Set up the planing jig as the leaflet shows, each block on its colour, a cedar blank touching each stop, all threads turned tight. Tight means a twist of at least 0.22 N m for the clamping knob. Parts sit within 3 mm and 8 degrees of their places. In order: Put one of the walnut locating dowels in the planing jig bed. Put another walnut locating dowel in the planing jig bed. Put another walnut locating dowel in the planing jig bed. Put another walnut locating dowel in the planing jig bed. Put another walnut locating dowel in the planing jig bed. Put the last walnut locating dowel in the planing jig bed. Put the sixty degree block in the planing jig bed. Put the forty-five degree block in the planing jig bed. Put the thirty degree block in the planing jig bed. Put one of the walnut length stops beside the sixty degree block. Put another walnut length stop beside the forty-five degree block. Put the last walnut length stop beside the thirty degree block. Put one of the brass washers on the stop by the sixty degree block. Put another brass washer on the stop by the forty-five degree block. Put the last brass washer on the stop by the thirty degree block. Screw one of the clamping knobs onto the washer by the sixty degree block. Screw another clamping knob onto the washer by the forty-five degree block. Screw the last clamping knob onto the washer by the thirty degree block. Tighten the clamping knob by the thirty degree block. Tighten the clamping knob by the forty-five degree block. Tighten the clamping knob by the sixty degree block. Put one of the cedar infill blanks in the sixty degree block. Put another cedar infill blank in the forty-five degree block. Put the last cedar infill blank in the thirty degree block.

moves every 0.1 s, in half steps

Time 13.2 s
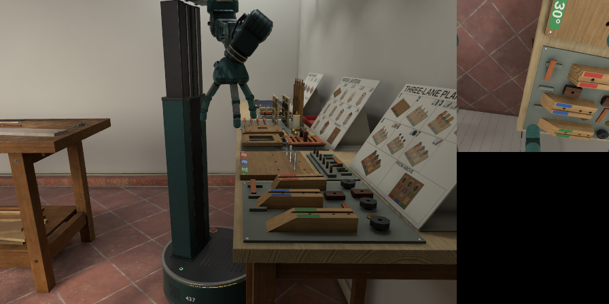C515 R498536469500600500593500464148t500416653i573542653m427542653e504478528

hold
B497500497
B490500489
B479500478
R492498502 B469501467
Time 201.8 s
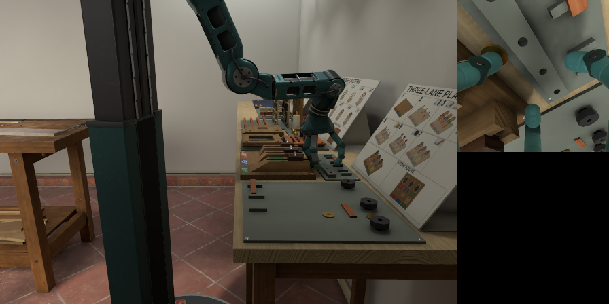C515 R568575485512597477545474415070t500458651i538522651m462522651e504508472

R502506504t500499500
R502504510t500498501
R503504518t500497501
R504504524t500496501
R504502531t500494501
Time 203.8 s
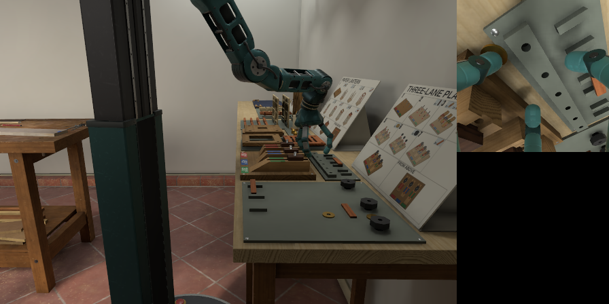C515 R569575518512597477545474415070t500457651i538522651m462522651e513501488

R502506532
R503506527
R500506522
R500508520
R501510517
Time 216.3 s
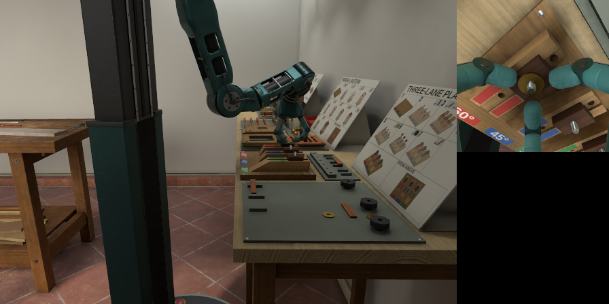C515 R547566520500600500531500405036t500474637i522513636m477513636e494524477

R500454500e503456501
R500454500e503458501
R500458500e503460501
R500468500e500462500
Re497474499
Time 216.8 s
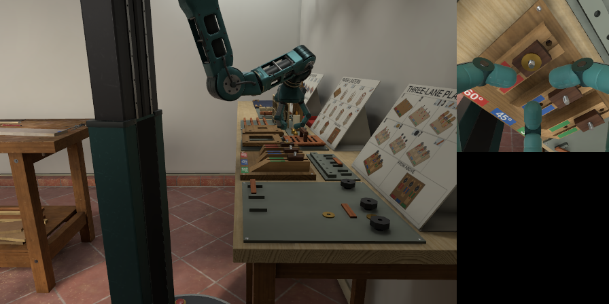C515 R547554520500600500531500405036t500474637i522513636m477513636e494512477

R499498498
hold
hold
hold
R500502485500502500500
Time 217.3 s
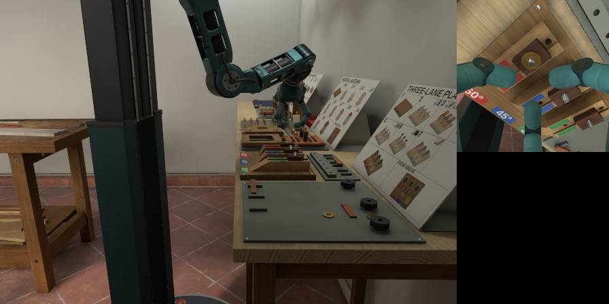C515 R547554520500600500531500405036t500474637i522513636m477513636e494511477

R500504465500506500500
R499506442500510500500
R500510422500514500500
R502512406500518500500
R501514395498518501500
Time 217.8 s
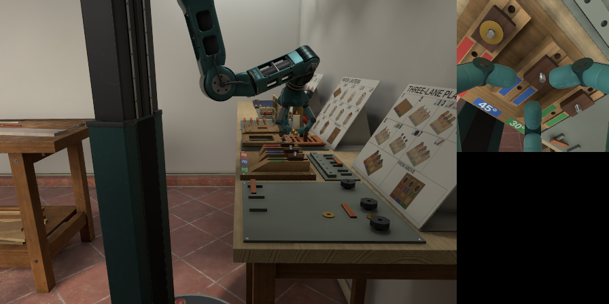C515 R548556503500600501520501402036t500474637i522513636m477513636e488513471

R501514393498518501500
R501516395498520501500
R501516395498520501500
R501516393498518501500
R502516393497518499500
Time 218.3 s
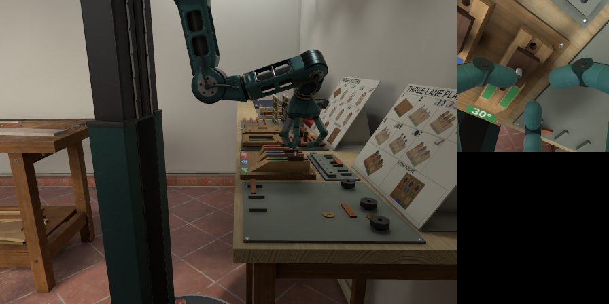C515 R548560473500600501502501400036t500474637i522513636m477513636e484513466

R502516393497520499500
R502516393498520501500
R502516393498520501500
R502518393496520502500
R502518393496518502500
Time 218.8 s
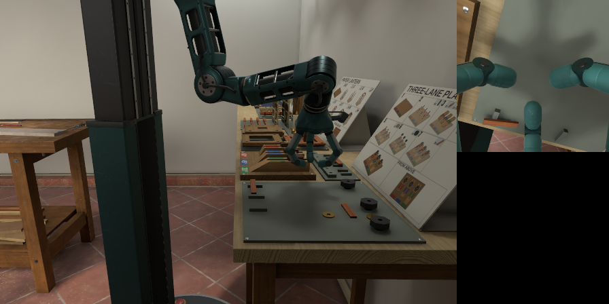C515 R549565444500600501483501401036t500474637i522513636m477513636e489512458

R502518393498518501500
R503518394497518499500
R502520402497518499500
R501520410498518501500
R501518430498514501500
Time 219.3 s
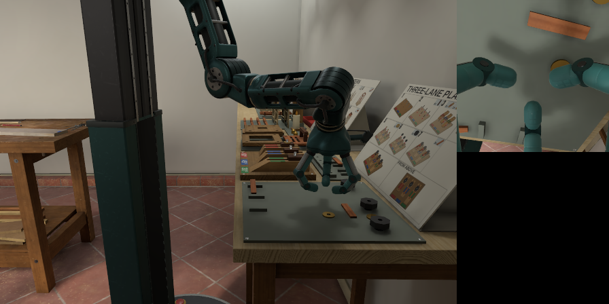C515 R550571416500600501466501406036t500474637i522513636m477513636e496508445

R500516454498508501500
R500510478
R500502494499502498500
hold
R501500502
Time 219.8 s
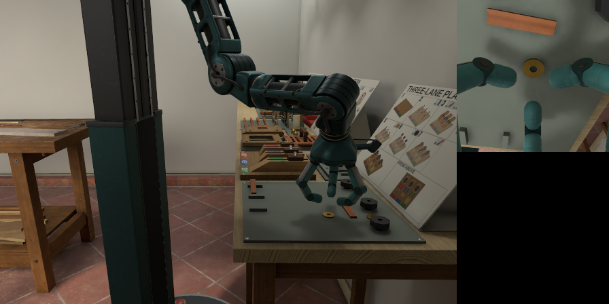C515 R550573409500600500462501407036t500474637i522513636m477513636e498506440

R501504502
R500516500
R500526500
R500530500
R500530500
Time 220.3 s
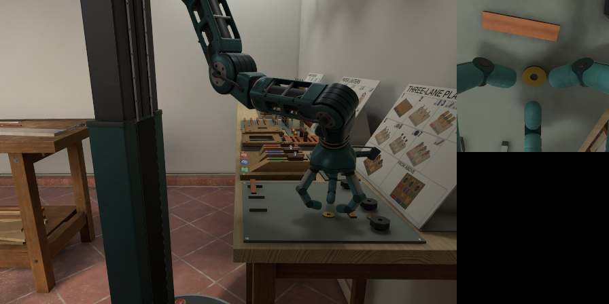C515 R550578410500600500462501407036t500474637i522513636m477513636e499505440

R499526498
R499518498
R500510500
hold
Ri500500501m500500501
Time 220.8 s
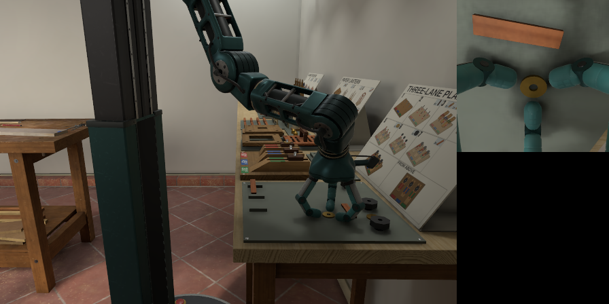C515 R550582409501600500462501407036t500474636i522513636m477513636e500505439

hold
Rt500503501i498499501m502499501
Rt500505500i496498500m504498500
hold
Rt500504500i496498500m504498500
Ri496498500m504498500
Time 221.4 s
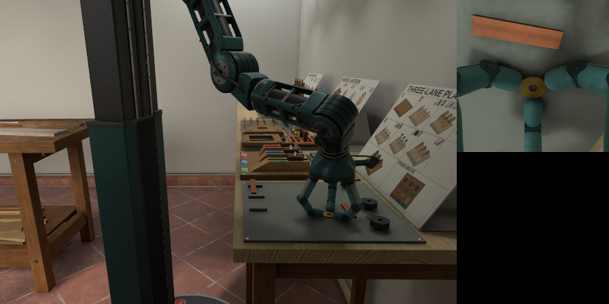C515 R550582409501600500462500407026t500480636i518511636m481511636e500505439

Rt500502501i496498501m504498501
Rt500503500i496498500m504498500
Rt500503500i496498500m504498500
Rt500499500i499500500m500500501
Rt500501499i497498498m503498498
Rt500502498i495497497m504498497
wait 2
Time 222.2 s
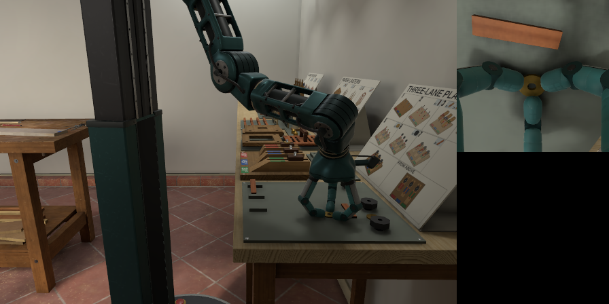C515 R550582409501600500462500407020t500481636i515509636m484509636e500505439

R499490503
R499478507
R499470529
R498468553
R497468580
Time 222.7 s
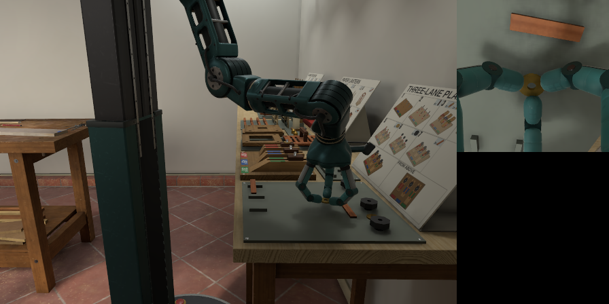C515 R550575417501600500462500407020t500481636i515509637m484509636e496508445

R497468597
R496472604
R498474603
R498474603
R498476603
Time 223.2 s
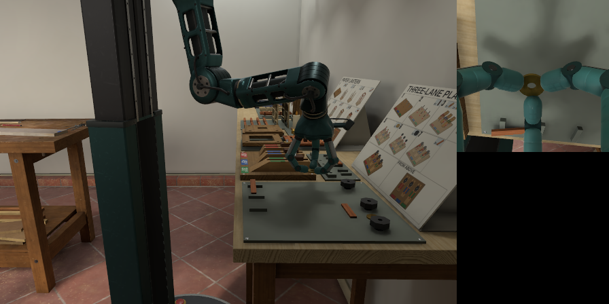C515 R548567446500600500462500407020t500481636i515509637m484509636e485513460

R496478604
R496480604
R499480605
R499482605
R497486606
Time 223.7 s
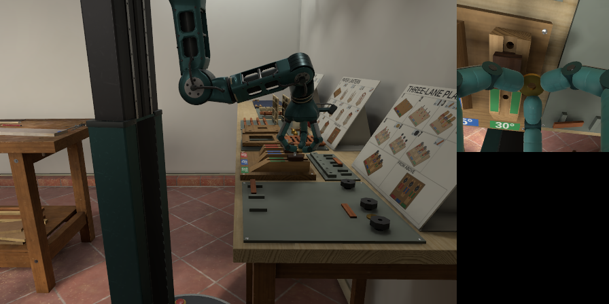C515 R547562475500600499462499407020t500481636i515509637m484509636e476514467

R498488603
R499492600
R500500591
R498510568
R501516543
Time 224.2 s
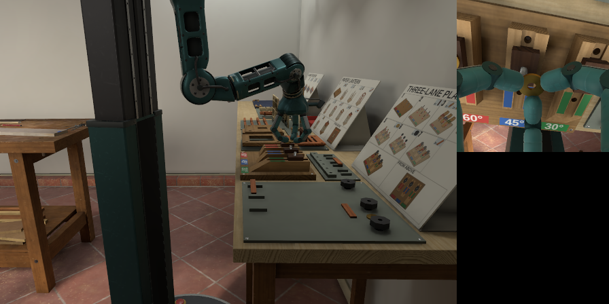C515 R546562498500600500462500407020t500481636i515509637m484509636e476514468

R501512519
R500504504
hold
hold
R501502497
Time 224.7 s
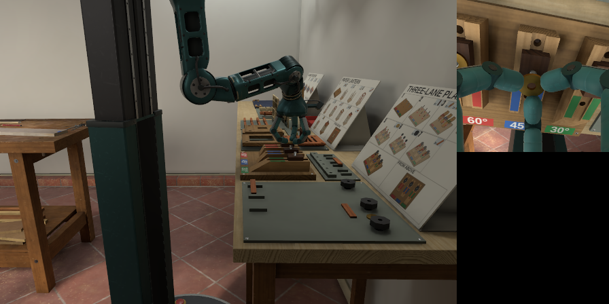C515 R546563500501600500462500407020t500481636i515509637m484509636e476514468

R501506497
R502506499
R500506500
R500506500
R500508500
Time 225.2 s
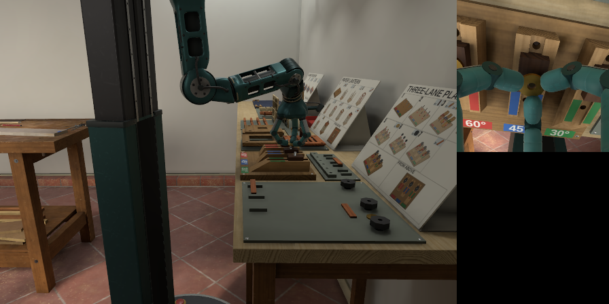C515 R546565500500600500462500407020t500481636i515509637m484509636e476514468

R500508500
R500508500
hold
hold
hold
R500502500
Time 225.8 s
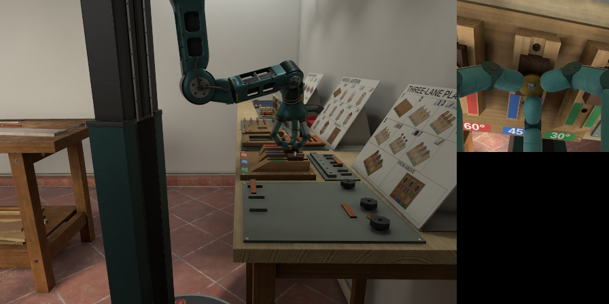C515 R546566500500600500462500407020t500481636i515509636m484509636e475514468

R500504500
R500506500
R502506499
R500506500t500502499i496497496m503497498
hold
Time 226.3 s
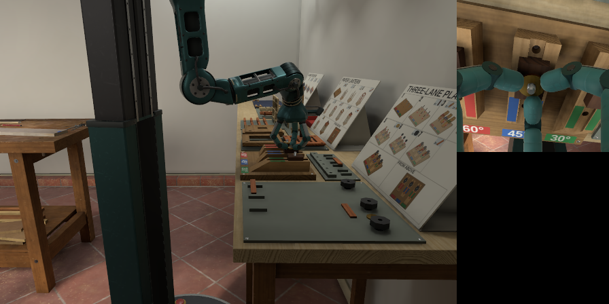C515 R546567500500600500462500407020t500481636i515509636m484509636e475514468

hold
hold
Rt500501499i498498498m502498499
Rt500501500i500500501m501500500
Rt500499500i501501500m499501500
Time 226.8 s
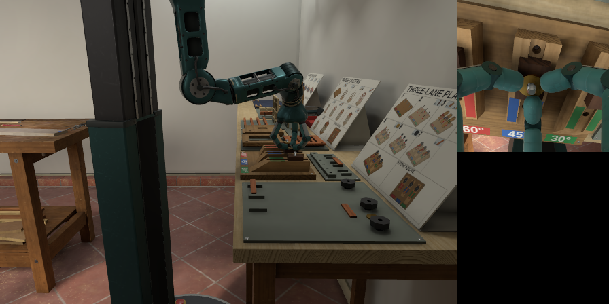C515 R546567500500600500462500407020t500481636i515509636m484509636e475514468

Rt500498500i502501500m498501500
Rt500497500i503501500m497502500
Rt500492500i507504500m493504500
Rt500489500i511506500m490506500
hold
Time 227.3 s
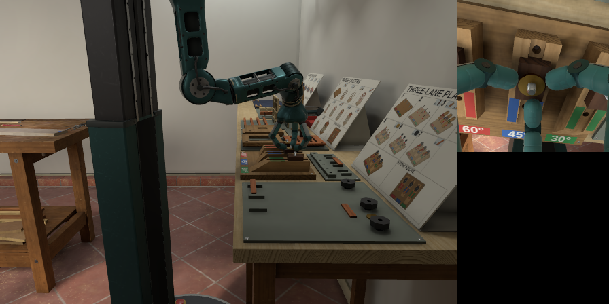C515 R546567500500600500462500407035t500473636i521512636m478513636e475514468

hold
hold
hold
hold
R502492495500502500500
R503476488500508500500
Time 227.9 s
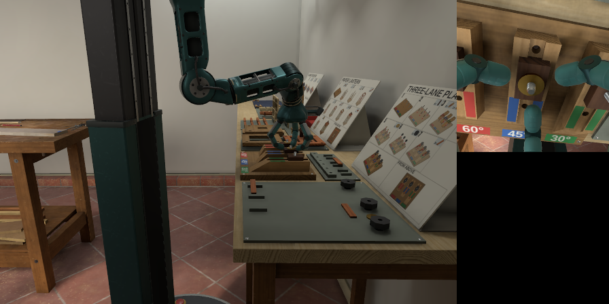C515 R546567499500600500462500408047t500468636i527516636m473516636e475514468

R509468466500516500500
R515476437500526500500
R520486418501534502500
R523492410498536501500
R522496408498536501500
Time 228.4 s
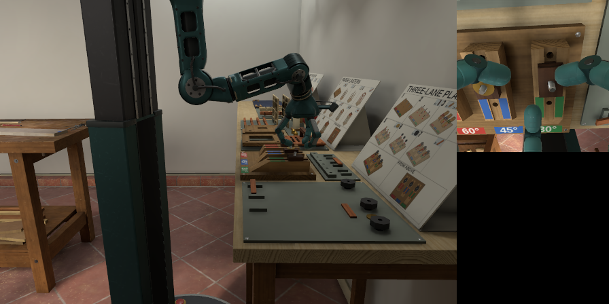C515 R551561482500600501439501420047t500468636i527516636m472516636e475514468

R522500408498536501500
R523502410498536501500
R523504410497536499500
R522504408497536499500
R522506408498536501500
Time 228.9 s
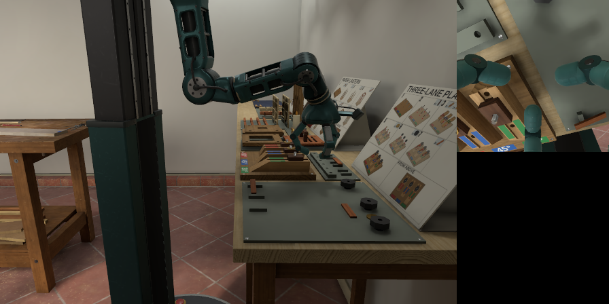C515 R557562457500600501416500446047t500468636i527516636m472516636e480514465

R523508410498536501500
R523510410497536499500
R523512410499536498500
R523512410500536500500
R521514411498536501500
